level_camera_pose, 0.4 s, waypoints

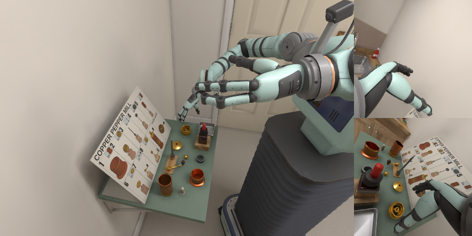R 39 714 731, 0 100 0, -85 0 -52, 81, tips 13 -10 103, 20 89 104, 5 90 105. L 60 185 284, -78 16 61, 61 -4 79, 81, tips 13 10 103, 18 -89 104, 3 -89 105. Base. Camera 1686, -2 70 71, 100 3 0
R510679433500600500415500448081t500500500i500500500m500500500 L515546321422516561561496579081t500500500i500500500m500500500 B500500500

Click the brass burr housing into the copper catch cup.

R507686433500600501415500448076t500504501i500492501m500495500
